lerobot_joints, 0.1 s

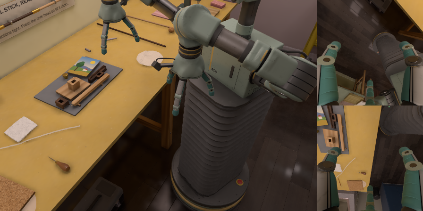R joints 134 35 -101 77 -117 147 75, 471 -247 410, 0 0 -100, 0 100 0, 142, tips 0 -82 147, 71 41 147, -71 41 147. L joints 132 27 -95 88 -101 133 -75, 434 127 389, 0 0 -100, 0 -100 0, 142, tips 0 82 147, 71 -41 147, -71 -41 147. Torso joints 387. Base. Camera 834 545 921, -41 -57 -71, -81 58 0
{"right_j1.pos": 134.4, "right_j2.pos": 35.2, "right_j3.pos": -100.9, "right_j4.pos": 77.0, "right_j5.pos": -117.1, "right_j6.pos": 147.4, "right_j7.pos": 75.2, "right_grip.pos": 100, "right_thumb_x.pos": 0.0, "right_thumb_y.pos": -81.8, "right_thumb_z.pos": 146.7, "right_index_x.pos": 70.7, "right_index_y.pos": 40.8, "right_index_z.pos": 146.7, "right_middle_x.pos": -70.7, "right_middle_y.pos": 40.8, "right_middle_z.pos": 146.7, "left_j1.pos": 132.4, "left_j2.pos": 27.3, "left_j3.pos": -95.3, "left_j4.pos": 88.1, "left_j5.pos": -101.2, "left_j6.pos": 132.8, "left_j7.pos": -74.7, "left_grip.pos": 100, "left_thumb_x.pos": 0.0, "left_thumb_y.pos": 82.0, "left_thumb_z.pos": 146.6, "left_index_x.pos": 71.1, "left_index_y.pos": -41.0, "left_index_z.pos": 146.5, "left_middle_x.pos": -71.1, "left_middle_y.pos": -41.1, "left_middle_z.pos": 146.5, "t1.pos": 386.7, "forward.pos": 0.0, "left.pos": 0.0, "turn_left.pos": 0.0}

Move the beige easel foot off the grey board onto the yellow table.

{"right_j1.pos": 134.4, "right_j2.pos": 35.1, "right_j3.pos": -100.8, "right_j4.pos": 77.0, "right_j5.pos": -117.1, "right_j6.pos": 147.4, "right_j7.pos": 75.3, "right_grip.pos": 100, "right_thumb_x.pos": 0.0, "right_thumb_y.pos": -81.8, "right_thumb_z.pos": 146.7, "right_index_x.pos": 70.7, "right_index_y.pos": 40.8, "right_index_z.pos": 146.8, "right_middle_x.pos": -70.7, "right_middle_y.pos": 40.8, "right_middle_z.pos": 146.8, "left_j1.pos": 132.5, "left_j2.pos": 27.4, "left_j3.pos": -95.3, "left_j4.pos": 88.1, "left_j5.pos": -101.2, "left_j6.pos": 132.8, "left_j7.pos": -74.8, "left_grip.pos": 100, "left_thumb_x.pos": 0.0, "left_thumb_y.pos": 82.0, "left_thumb_z.pos": 146.6, "left_index_x.pos": 71.1, "left_index_y.pos": -41.0, "left_index_z.pos": 146.5, "left_middle_x.pos": -71.1, "left_middle_y.pos": -41.0, "left_middle_z.pos": 146.5, "t1.pos": 386.7, "forward.pos": 18.0, "left.pos": -34.7, "turn_left.pos": 2.9}
